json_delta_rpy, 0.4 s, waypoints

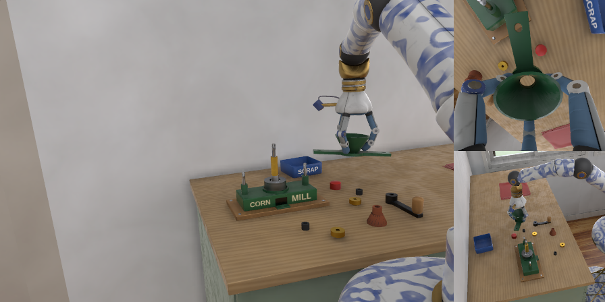R 625 -134 136, 0 0 -100, 54 -84 0, 48, tips 0 -36 145, 27 15 146, -25 14 146. Base. Camera -213 364 369, 96 -17 -23, -19 -98 -8

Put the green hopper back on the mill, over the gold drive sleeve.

{"arm": {"position": {"x": -1.5, "y": 131.2, "z": 60.0}, "rotation": {"roll": -0.1, "pitch": 0.4, "yaw": 2.5}, "grip": 0.24, "thumb": {"thumb_x": 0.0, "thumb_y": 4.5, "thumb_z": -0.8}, "index": {"index_x": -11.1, "index_y": -2.9, "index_z": -3.0}, "middle": {"middle_x": 11.0, "middle_y": -4.0, "middle_z": -3.0}}, "base": {"forward": 0.0, "left": 0.1, "turn_left": 0.0}}
